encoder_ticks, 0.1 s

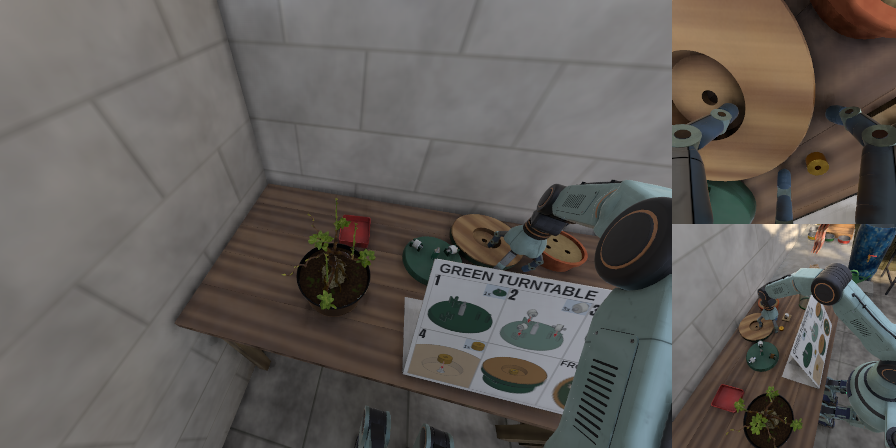R joints 16 41 74 4 53 138, 564 -164 23, 2 1 -100, -92 -40 -2, 107, tips 0 -65 146, 52 30 146, -52 31 146. Torso joints 198. Base. Camera 52 231 644, 64 17 -75, 26 -96 0
2229,2520,2892,2097,2655,3620,107,0,-65,146,52,30,146,-52,31,146,198,0,0,2048

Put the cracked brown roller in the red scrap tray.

2229,2519,2893,2097,2655,3620,104,0,-61,146,52,30,146,-53,30,146,198,0,0,2048
